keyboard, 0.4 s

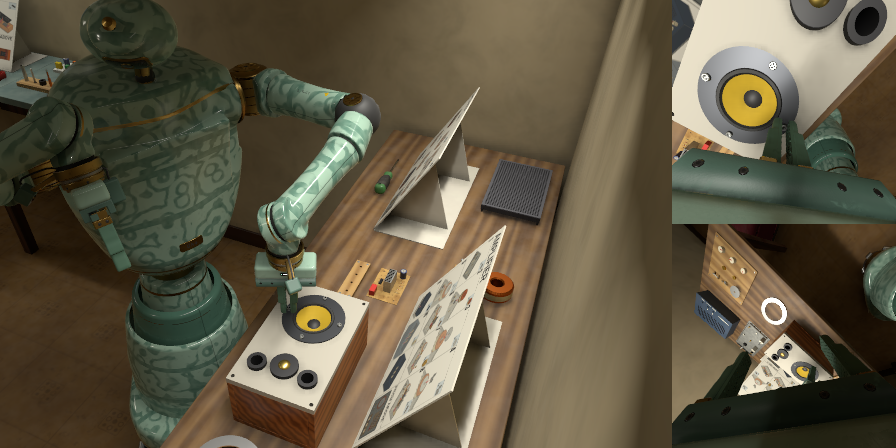R -341 595 676, 29 91 -30, -44 40 80, 96. L -89 818 778, 0 100 0, -100 0 0, 8. Base. Camera 963, 0 62 78, 100 0 0

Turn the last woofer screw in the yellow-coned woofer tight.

L> a1 s1 e51 x8
